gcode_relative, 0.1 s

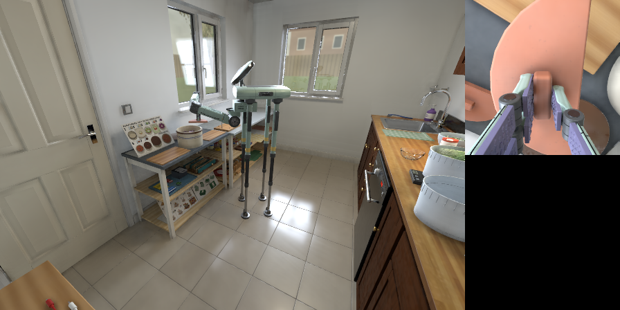R 580 -338 969, 0 0 -100, 6 100 0, 18. Base. Camera 383 1782 1467, -7 -91 -41, -100 8 -1

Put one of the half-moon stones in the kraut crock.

G91 G1 X2.4 Y20.4 Z9.9 A-0.3 B0.0 C-9.1 S0.4
